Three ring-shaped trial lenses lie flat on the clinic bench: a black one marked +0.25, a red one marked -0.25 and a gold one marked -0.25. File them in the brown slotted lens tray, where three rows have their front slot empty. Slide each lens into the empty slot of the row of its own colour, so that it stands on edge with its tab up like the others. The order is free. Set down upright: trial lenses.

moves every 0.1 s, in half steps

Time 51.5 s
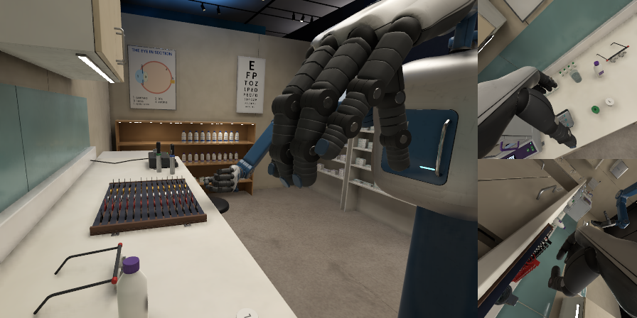C511 R466585516407501463537507407008t524546654i525588657m509562605r486557594l470556584e581494590 L530516316501600500594500535137t521516675i530351677m506351678r482350673l460353646e633489247

R546460513
R533470511
R521480506
hold
hold
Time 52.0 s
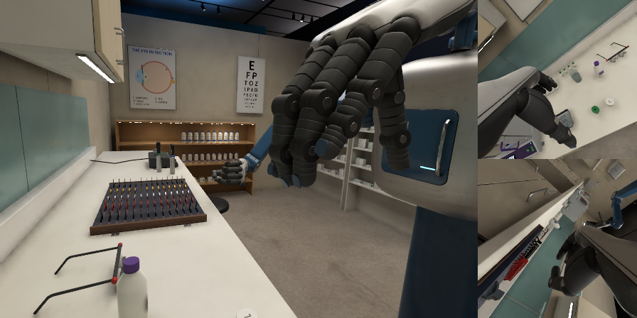C511 R475578519407501463537507407008t524546654i525588657m509562605r486557594l470556584e587487592 L530516316501600500594500535137t521516675i530351677m506351678r482350673l460353646e633489247

hold
hold
hold
hold
hold
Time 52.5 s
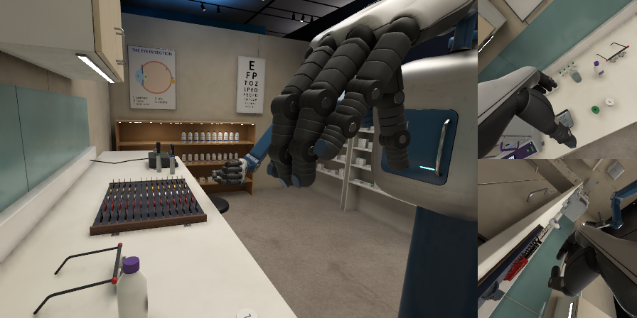C511 R474578519407500463537507408008t524546654i525588657m509562605r486557594l470556584e587487592 L530516316501600500594500535137t521516675i530351677m506351678r482350673l460353646e633489247

hold
hold
hold
hold
hold
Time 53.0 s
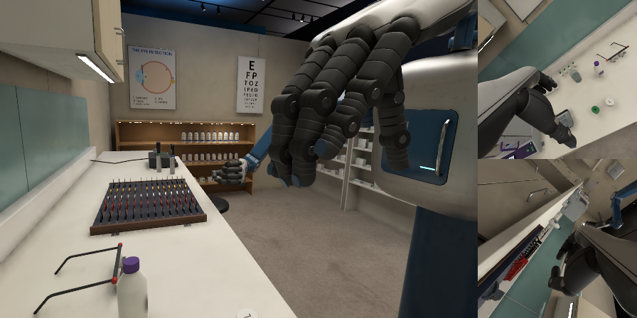C511 R474578519407500463537507408008t524546654i525588657m509562605r486557594l470556584e587487592 L530516316501600500594500535137t521516675i530351677m506351678r482350673l460353646e633489247

done
